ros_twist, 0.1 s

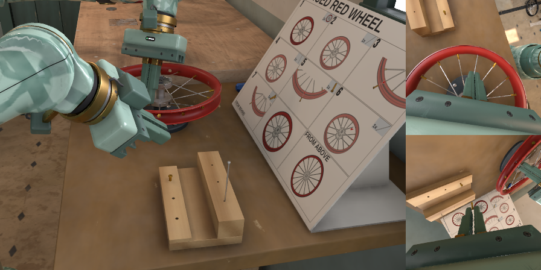R 634 -22 122, 38 66 -65, -56 72 40, 5. L 543 168 80, -2 -42 -91, -100 6 0, 0. Base. Camera 806 -490 406, -19 84 -50, 97 24 3

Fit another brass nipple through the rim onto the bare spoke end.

right_twist: {linear: {x: -0.054, y: 0.038, z: 0.027}, angular: {x: 0.47, y: 0.90, z: -0.64}}
right_gripper: {position: 0.000}
left_twist: {linear: {x: 0.000, y: -0.004, z: 0.000}, angular: {x: 0.00, y: 0.00, z: 0.00}}
left_gripper: {position: 0.000}
cmd_vel: {linear: {x: 0.000, y: 0.000}, angular: {z: 0.00}}
